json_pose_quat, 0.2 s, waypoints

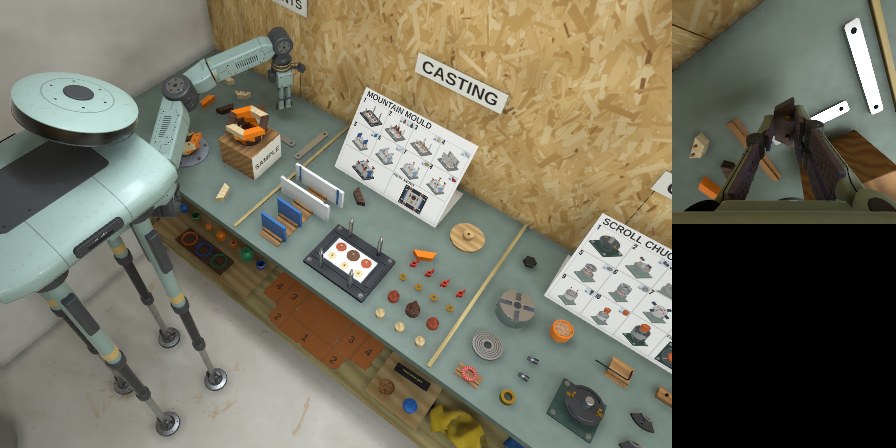R 836 58 111, 1 0 -100, -50 -86 -1, 23. Base. Camera -208 -934 1318, 49 33 -81, 62 -78 5
{"arm": {"position": [0.836, 0.058, 0.111], "rotation": [0.002, -0.966, 0.260, -0.002], "gripper": 0.023}, "base": [0.000, 0.000, 0.000]}

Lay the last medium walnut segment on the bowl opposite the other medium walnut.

{"arm": {"position": [0.799, 0.094, 0.142], "rotation": [0.001, -0.994, 0.106, 0.002], "gripper": 0.013}}
